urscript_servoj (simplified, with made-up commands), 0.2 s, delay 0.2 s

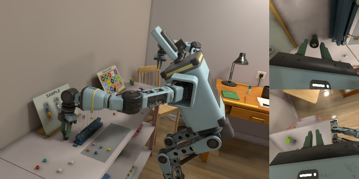R joints 38 113 7 121 115 -88 122, 380 -424 183, 1 -1 -100, -100 2 -1, 13. L joints 121 61 -87 50 -100 84 -124, 577 654 43, 7 16 -98, -92 39 0, 42. Torso joints 303. Base. Camera -43 1348 677, 32 -87 -38, -92 -37 8
right: servoj([0.6605, 1.9642, 0.1239, 2.1112, 1.9999, -1.5316, 2.1311])
right: rq_move(225)
left: servoj([2.1184, 1.0686, -1.5254, 0.8674, -1.7388, 1.4650, -2.1631])
left: rq_move(157)
set_torso([0.303])
set_base([0.000, 0.000, 0.0000])

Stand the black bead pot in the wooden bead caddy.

left: servoj([2.1183, 1.0694, -1.5254, 0.8716, -1.7394, 1.4657, -2.1595])
left: rq_move(196)
set_base([0.000, 0.000, -0.0001])
